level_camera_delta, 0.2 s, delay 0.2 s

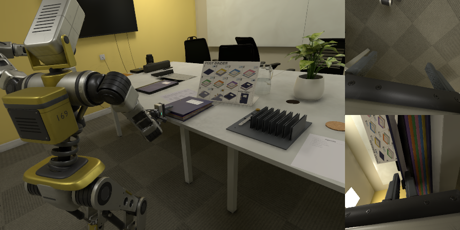R -62 498 1235, 71 7 70, -4 100 -5, 13. L -615 273 1128, 0 100 0, -95 0 31, 110. Base. Camera 548, -4 40 91, 99 10 0

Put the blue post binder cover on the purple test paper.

R494500483500500500499 B500500500
